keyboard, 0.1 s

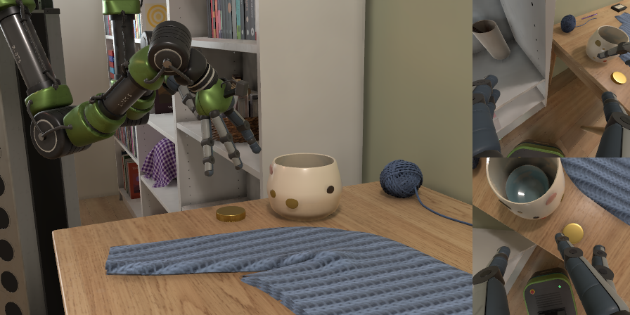R -11 252 1045, 31 94 -16, -54 4 -84, 103, tips 0 -75 145, 12 15 157, -12 75 148. L -55 201 1291, 72 65 -25, -33 0 -95, 126, tips 0 87 139, 12 -85 140, -12 -85 140. Camera 350, -1 24 97, 100 3 0

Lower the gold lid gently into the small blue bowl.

R> a1 f4 w1 z3 middle 0 1 -1
